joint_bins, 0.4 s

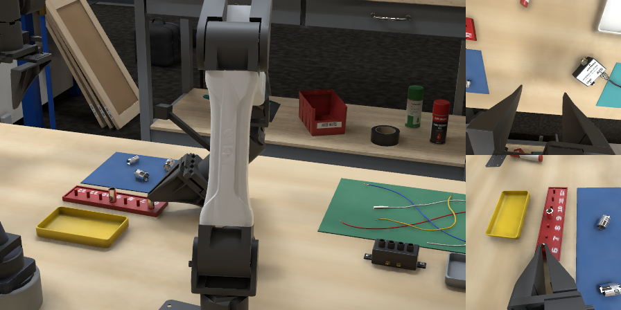R joints 17 25 115 45 46 84, 323 -65 33, -25 66 -71, 93 36 0, 8. L joints 1 26 71 84 90 -1, 399 297 128, -2 0 -100, 2 100 0, 75. Camera -716 -620 615, 85 34 -40, 37 -93 0

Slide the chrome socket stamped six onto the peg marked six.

128 129 128 127 127 128 95 128 128 128 128 128 128 255
